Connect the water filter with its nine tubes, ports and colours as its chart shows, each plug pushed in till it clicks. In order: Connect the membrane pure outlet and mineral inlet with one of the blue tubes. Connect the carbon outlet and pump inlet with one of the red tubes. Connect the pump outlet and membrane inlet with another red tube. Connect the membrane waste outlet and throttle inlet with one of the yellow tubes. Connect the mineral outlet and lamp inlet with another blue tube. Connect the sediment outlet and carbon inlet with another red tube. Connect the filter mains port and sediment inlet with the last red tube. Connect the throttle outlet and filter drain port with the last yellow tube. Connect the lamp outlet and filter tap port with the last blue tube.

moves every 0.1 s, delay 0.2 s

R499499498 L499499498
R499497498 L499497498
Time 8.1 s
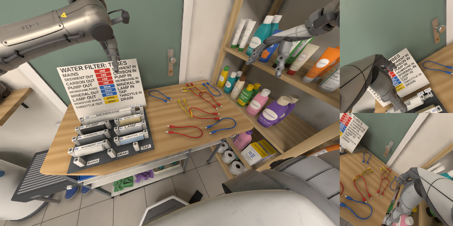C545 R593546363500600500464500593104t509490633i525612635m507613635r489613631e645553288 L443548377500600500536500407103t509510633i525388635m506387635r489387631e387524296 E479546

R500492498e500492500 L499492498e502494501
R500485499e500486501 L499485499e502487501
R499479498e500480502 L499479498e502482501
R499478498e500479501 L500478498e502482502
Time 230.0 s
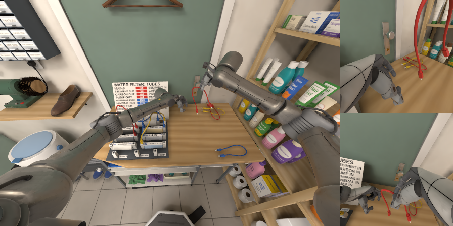C543 R547586401467594507522500598000t518542623i520556623m507549568r489546561e616570310 L530634409554582480462503408020t516475622i517424624m507453580r489457571e433591328 E503543

Rt504531484
Rt504531484
Rt504531483
Rt504531483 L502499496498497499500
Rt504531484 L505500493495493498500
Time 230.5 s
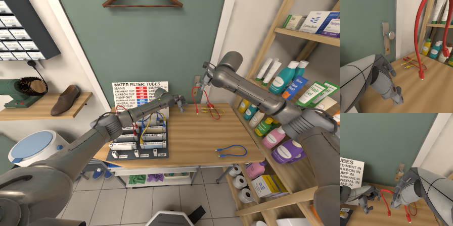C543 R547586401467594507522500598000t518542623i520556623m507549568r489546561e616570310 L530634409554582480462503408020t516475622i517424624m507453580r489457571e433591328 E503543

Rt504531484 L511501489491488496500
Rt504531484 L516501485488484495500
Rt504531483 L523500484487484495500
Rt504531483 L528498486488486496500e524508496
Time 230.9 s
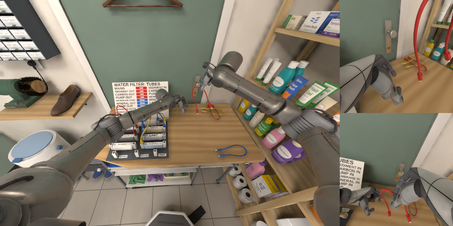C543 R547586401467594507522500598000t518542623i520556623m507549568r489546561e616570310 L532634407559578480471497404020t516475622i517424624m507453580r489457571e434594327 E503543

Rt504531484 L528495490492491497500e525501500
R499499499t504531484 L524494494497496499500e523497502
Rt504531484 L517494497
Rt504531483 L511495498
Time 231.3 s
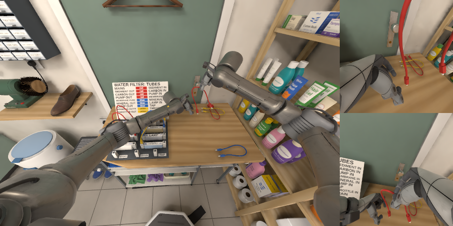C543 R547586401467594507522500598000t518542623i520556623m507549568r489546561e616570310 L543633402567571479489482402020t516475622i517424624m507453580r489457571e442599324 E503543

Rt504531483 L505497498
Rt504531484
Rt504531484
Rt504531484
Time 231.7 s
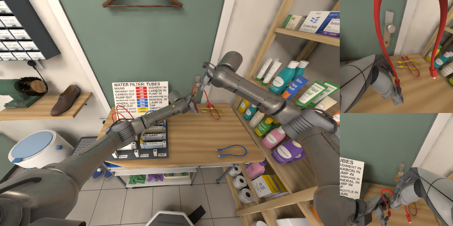C543 R547586401467594507522500598000t518542623i520556623m507549568r489546561e616570310 L549632401567571480490481402020t516475622i517424624m507453580r489457571e447598325 E503543

Rt504531483 Li500501500
Rt504531483 Lt501496500i501505500
Rt504531484 Li501505500
Rt504531484 Lt501496500i501505500
Rt504531484 Lt501496500i501505500
Rt504531483 Lt500496500i500505500
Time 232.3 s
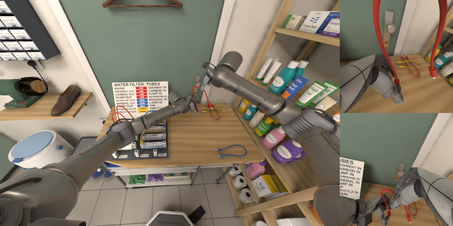C543 R547586401467594507522500598000t518542623i520556623m507549568r489546561e616570310 L549632401567571480490481402014t516471622i518428624m507453580r489457571e447598325 E503543

Rt504531483 Lt501496501i500505500
Rt504531484 Lt500496501i500505500
Rt504531484 Lt501495500i501505500
Rt504531484 Lt501494500i501506500
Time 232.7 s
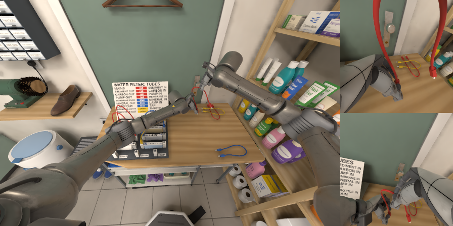C543 R547586401467594507522500598000t518542623i520556623m507549568r489546561e616570310 L549632401567571480490481402007t517467622i518434624m507453580r489457571e447598325 E503543

Rt504531483 Lt500497500i500503500
Rt504531483 Lt501492497i501509495m500500499r500500499
Rt504531484 Lt502482492i504518489m500500497r500500497
Rt504531484 Lt503472486i506526482m500500496r500500497
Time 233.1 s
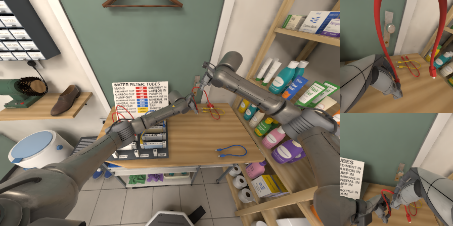C543 R547586401467594507522500598000t518542623i520556623m507549568r489546561e616570310 L549632401567571480490481402002t517464623i519437625m507453580r489457571e447598325 E503543

Rt504531484 Lt503473487i506524484r500500497
Rt504531483 Lt503472487i505524484m500500497r500500497
Rt504531483 Lt503472487m500500497r500500497
Rt504531484 Lt503473487m500500497r500500497
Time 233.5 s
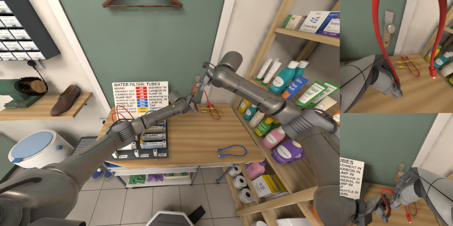C543 R547586401467594507522500598000t518542623i520556623m507549568r489546561e616570310 L549632401567571480490481402000t518463622i519439623m507453576r489457568e447598325 E503543

Rt504531484 Lt503473487i505525484m500500497r500499497
Rt504531484i505477483 Lt503473487m500500497r500499497
Rt503523488i503483487m500500502r500500501 Lt503473487m500500497r500499497
Rt500504496i500500496m500499506r500499506 Lt503473487m500500497r500499498
